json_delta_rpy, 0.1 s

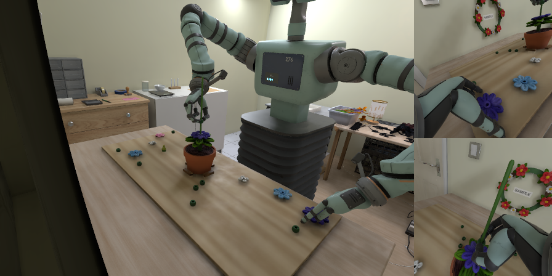R 508 34 991, -7 49 -87, 99 14 0, 6, tips 15 26 90, 15 50 92, 5 38 54. L 403 385 840, -7 -49 -87, -99 14 0, 54, tips 13 6 105, 12 -84 105, 5 -37 62. Camera 901 557 1207, -58 -72 -37, -79 61 5

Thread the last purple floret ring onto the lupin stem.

{"right": {"position": {"x": -0.4, "y": 0.4, "z": -6.6}, "grip": 0.00}}
